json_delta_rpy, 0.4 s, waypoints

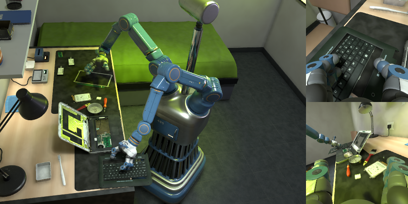R 223 -525 155, 88 47 -12, 42 -86 -29, 115, tips 0 -72 116, 15 70 117, -15 70 117. L 628 -17 43, 70 -17 -69, -24 -97 0, 69, tips 0 46 116, 15 -45 117, -19 -46 118. Camera 1386 569 1324, -65 -37 -67, -56 82 9

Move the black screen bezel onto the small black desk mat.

{"right": {"position": {"x": 0.5, "y": 0.1, "z": -0.2}}, "left": {"position": {"x": -5.6, "y": 8.3, "z": 40.0}, "rotation": {"roll": -8.2, "pitch": 2.8, "yaw": 1.9}, "grip": 0.25, "thumb": {"thumb_x": 0.0, "thumb_y": -26.7, "thumb_z": -7.9}, "index": {"index_x": 0.0, "index_y": 22.8, "index_z": -4.9}, "middle": {"middle_x": 3.4, "middle_y": 23.1, "middle_z": -4.9}}}
